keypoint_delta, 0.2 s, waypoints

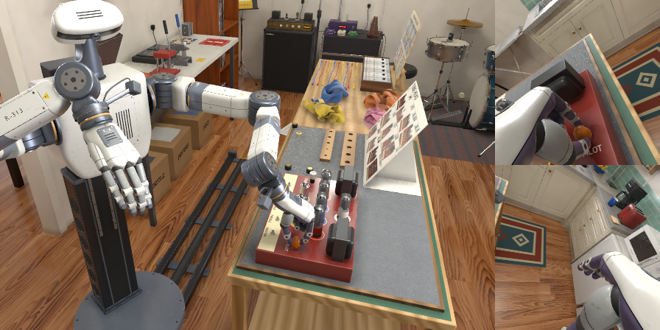R -226 453 650, 0 100 0, 70 0 -71, 96, tips 15 -12 123, 21 106 124, 4 106 125, -13 107 122, -28 104 102. L 140 698 791, -1 100 -2, -99 0 11, 6, tips 16 -31 124, 15 -60 126, 7 -44 64, -10 -41 57, -21 -40 52. Base. Camera 788, 1 51 86, 100 -2 0

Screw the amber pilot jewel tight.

R501499500499500500499500500 L500500501515500512485500484t502482494i504519493m500499499r499499499l500499499 B500499500
